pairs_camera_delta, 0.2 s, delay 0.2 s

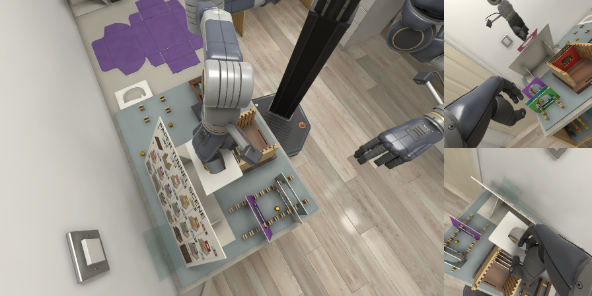R 10 8 515, 42 14 90, -80 53 29, 12, tips 18 27 107, 18 65 108, 6 44 65, -10 41 58, -22 41 52. L 370 21 529, -23 53 82, 90 -22 39, 18, tips 15 -30 124, 24 -63 125, 6 -63 125, -10 -40 66, -21 -39 59. Base. Camera 813, -1 -33 -94

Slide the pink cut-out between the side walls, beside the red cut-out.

R: position x=+48 y=-54 z=-57 rotation rx=-0.8 ry=+11.4 rz=-14.7 grip=-12 thumb thumb_x=+0 thumb_y=+3 thumb_z=-2 index index_x=+1 index_y=-5 index_z=-2 middle middle_x=+0 middle_y=+0 middle_z=+0 ring ring_x=+0 ring_y=+0 ring_z=+0 little little_x=+0 little_y=+0 little_z=+1 | L: position x=-4 y=-2 z=-1 rotation rx=+2.0 ry=-0.1 rz=+1.1 grip=-1 thumb thumb_x=+0 thumb_y=+0 thumb_z=+0 index index_x=+0 index_y=+1 index_z=+0 middle middle_x=+0 middle_y=+1 middle_z=+0 ring ring_x=+0 ring_y=+0 ring_z=-1 little little_x=+0 little_y=+0 little_z=+0 | base forward=+0 left=+0 turn_left=+0.0
